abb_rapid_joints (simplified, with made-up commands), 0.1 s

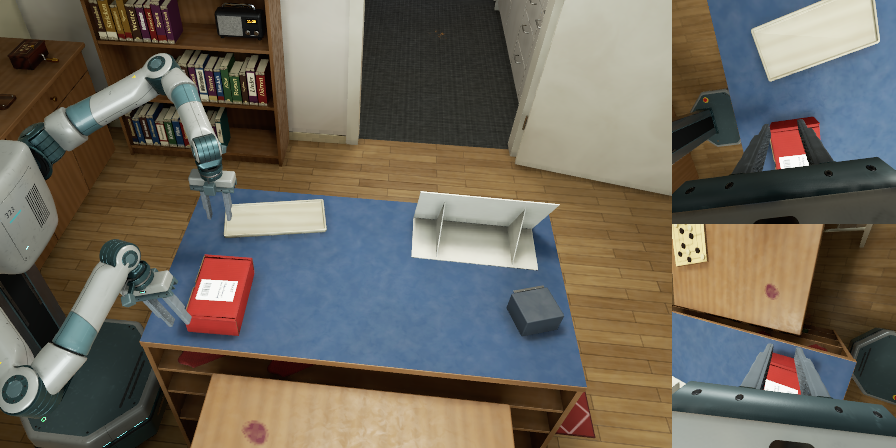R joints 78 44 -60 118 -108 106 -25, 613 -228 212, 34 0 -94, -94 -2 -34, 40. L joints 115 31 -114 97 -69 78 -30, 622 163 212, -1 0 -100, 100 1 -1, 50. Torso joints 725. Base. Camera 1105 -1013 1429, -7 69 -72, 99 11 1
T_ROB_R: MoveAbsJ [77.5,43.5,-59.9,118.1,-107.9,105.7,-25.1], v10, fine, tool0;
T_ROB_R: g_MoveTo 40.2;
T_ROB_L: MoveAbsJ [115.3,30.8,-113.8,96.8,-69.3,78.1,-29.9], v10, fine, tool0;
T_ROB_L: g_MoveTo 50.1;
Set_torso [724.7];
Set_base [0.0,0.0,0.0];

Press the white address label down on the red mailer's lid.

Stop;
